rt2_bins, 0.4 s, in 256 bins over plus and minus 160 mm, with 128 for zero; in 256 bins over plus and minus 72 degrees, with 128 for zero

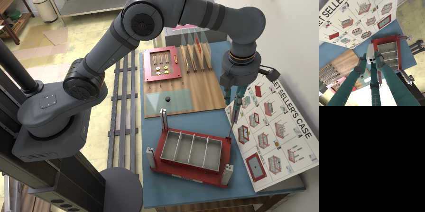R 679 12 310, 9 3 -99, 16 -99 -2, 26. Base. Camera 440 -423 875, -3 63 -77, 99 -8 -10

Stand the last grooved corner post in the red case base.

0 130 128 122 127 130 127 253 128 128 128
